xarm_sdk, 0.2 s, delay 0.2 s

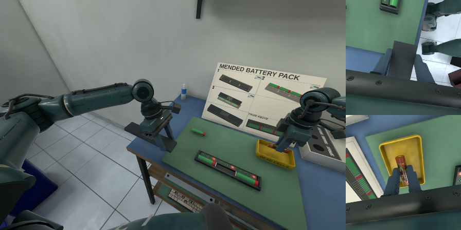R 515 -287 67, 0 0 -100, -97 24 0, 17. L 401 127 90, -10 -36 -93, -97 25 0, 47. Base. Camera 112 23 466, 75 21 -63, 27 -96 0
right.set_servo_cartesian([515.2, -286.8, 66.9, -179.9, 0.1, -103.8])
right.set_gripper_position(131)
left.set_servo_cartesian([400.5, 126.7, 89.7, 179.7, -22.0, -104.1])
left.set_gripper_position(364)
base.move(0.0, 0.0, 0.0)

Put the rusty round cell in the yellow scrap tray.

right.set_servo_cartesian([513.3, -286.2, 38.6, -179.9, 0.1, -103.8])
right.set_gripper_position(92)
left.set_gripper_position(286)
